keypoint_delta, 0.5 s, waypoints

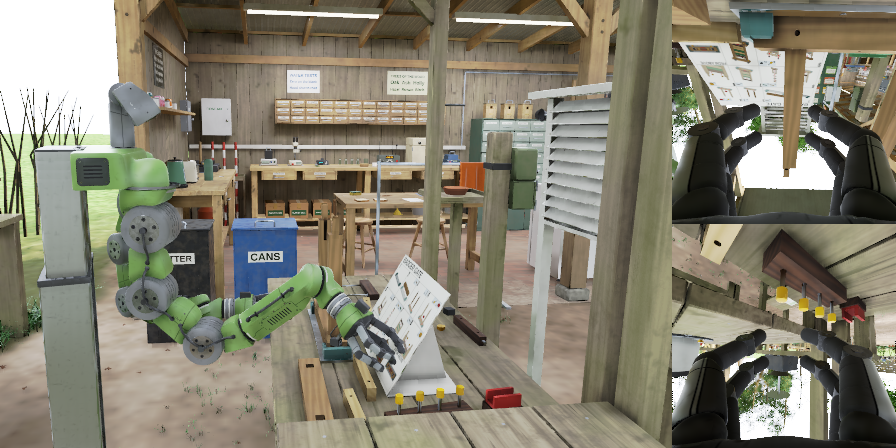R 124 501 1121, 68 54 -50, 55 7 83, 37, tips 18 -27 146, 18 27 146, -18 26 146, -18 -27 147. L -140 520 1503, 99 0 13, -13 0 99, 52, tips 19 34 146, 18 -34 146, -18 -34 146, -18 34 146. Base. Camera 1364, 0 18 98, 100 -1 0

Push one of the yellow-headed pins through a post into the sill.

R530524485478491477500484472t500500500i500500500m500500500r500500500 L500500500500500504501500495i500499500m500499500r500500500 B500500500
